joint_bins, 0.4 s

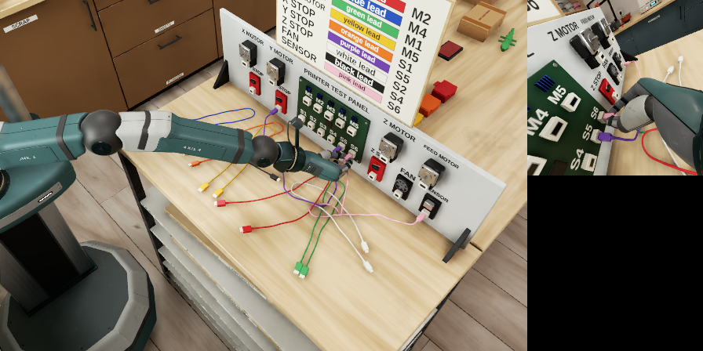R joints -52 75 37 4 86, 588 723 79, -4 92 -38, 98 -5 -21, 0, tips 13 39 124, 16 59 126, 6 45 63. Torso joints 610. Base. Camera 1023 33 1009, -45 42 -78, 69 73 -1

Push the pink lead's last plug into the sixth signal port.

128 127 133 119 121 0 128 128 128 128 128 128 128 128 128 128 128 128 128
